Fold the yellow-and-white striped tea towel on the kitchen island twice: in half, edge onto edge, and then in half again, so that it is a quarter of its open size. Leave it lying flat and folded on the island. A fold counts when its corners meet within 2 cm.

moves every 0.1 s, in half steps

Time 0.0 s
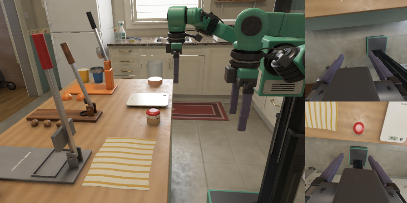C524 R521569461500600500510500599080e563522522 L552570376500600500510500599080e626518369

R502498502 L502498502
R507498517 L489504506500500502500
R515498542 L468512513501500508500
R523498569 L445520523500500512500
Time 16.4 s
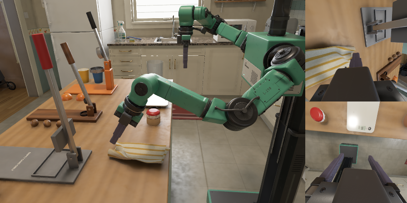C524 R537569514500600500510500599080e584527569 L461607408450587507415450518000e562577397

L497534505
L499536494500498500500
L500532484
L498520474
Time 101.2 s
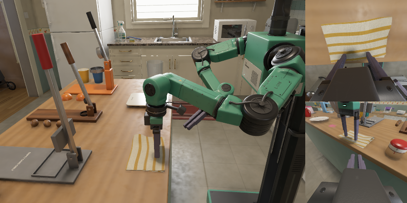C524 R530613436424539448447507584009e563565536 L500617409500600500507500600064e569570383

R501542429491486532491
R497540432490486530500e520560444
R494536438490486528500e529564455
R484528450495490517500e527550463
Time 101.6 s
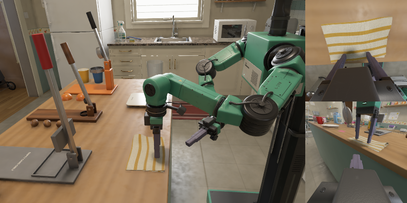C524 R529622421423519439438501578000e567578524 L500617409500600500507500600064e569570383

R474518462499496506500
R469512470
R470506478
R482502489
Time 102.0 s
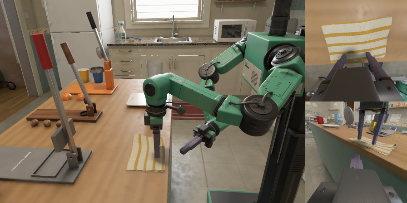C524 R522624414423518438437500578000e569581517 L500617409500600500507500600064e569570383

hold
hold
hold
hold
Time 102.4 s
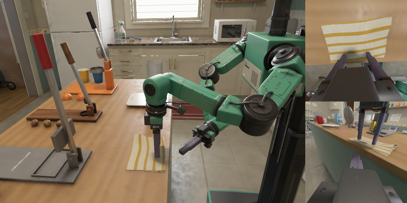C524 R522624414424518438437500578000e569581516 L500617409500600500507500600064e569570383

hold
L502506502
L504512501500496502500
L504512501
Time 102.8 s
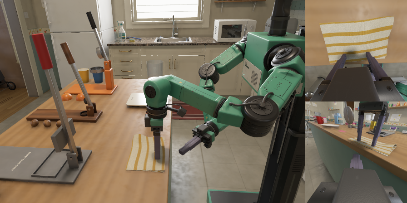C524 R522624414424518438437500578000e569581516 L500619409500600500505500600064e569571383

L502508502
L502506502
L502508502
hold
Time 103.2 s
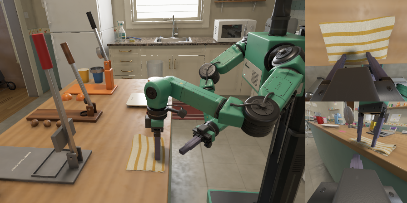C524 R522624414423518438437500578000e569581516 L500620409499600500505500600065e570571383

R500500500
R493500493 L506508501
R485498484 L512508502
R483498480 L522508501
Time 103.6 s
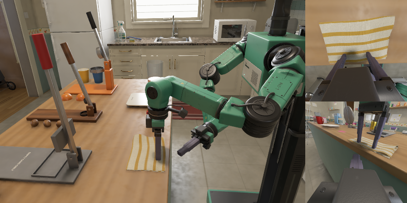C524 R519624412423518438437500578000e570581514 L501620409499600500505500600064e570571382

R483498480e511510482 L528508500
R483498480e513512482 L530508497
R483498482 L530508497
R485498482 L526508498
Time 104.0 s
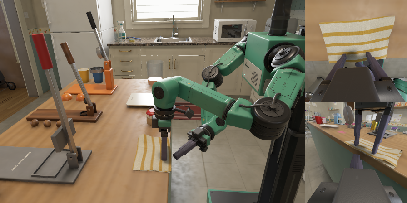C524 R515624407423518438437500578000e572583510 L506620409498600500505500600064e574570378

R488498486 L520508499
R493498493 L514508500
hold
hold
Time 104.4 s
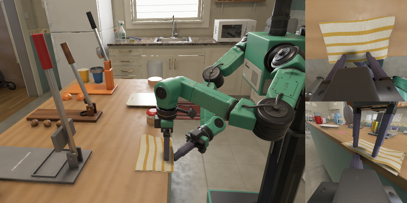C524 R514624406424518438437500578000e572583507 L508620409499600500505500600064e576570377

hold
R500492502 L504508501
R498484500
R498482500
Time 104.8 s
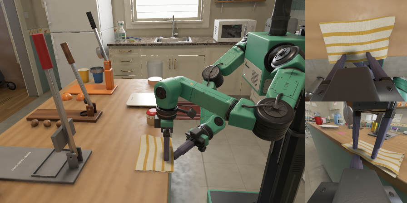C524 R513622406424518438437500578000e572582508 L508620409499600500505500600064e576570377

R500482502 L504508501500500498494
R500484502
R500484500498500502500 L502510502500500498490
hold
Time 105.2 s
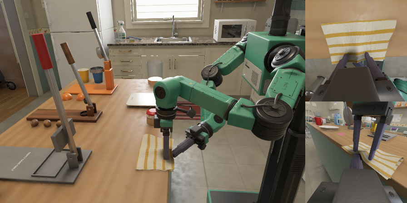C524 R513620406424518438437500578000e571581509 L508620408499600499505501600054e575570378

L505510505502502498492
hold
L503510506502500500495
L505510505
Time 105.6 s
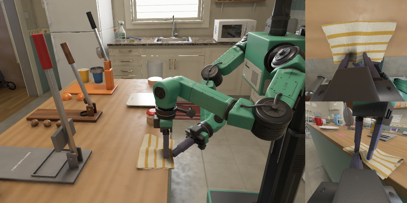C524 R513620406423518438437500578000e571581509 L508620408500600500505500600042e575570378

hold
hold
hold
R514498512 L505508503500500498495
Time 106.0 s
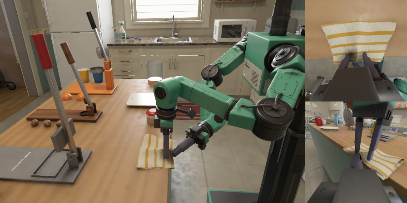C524 R514619406423517438437500578000e571581509 L508620409499600500505500600038e575570378

R529496520 L505508503500500498490
R536494525 L504508501500500498490
R536494525 L504508501500500498490
R536494523
